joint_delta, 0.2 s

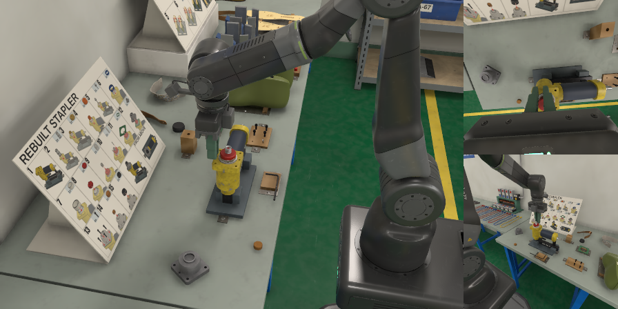R joints -2 23 95 0 63 3, 479 -49 968, 0 0 -100, -1 -100 0, 9. Torso joints 403. Base. Camera 261 821 1673, 15 -77 -62, -98 -20 1

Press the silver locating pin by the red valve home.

R506496497504508493501 B500500500
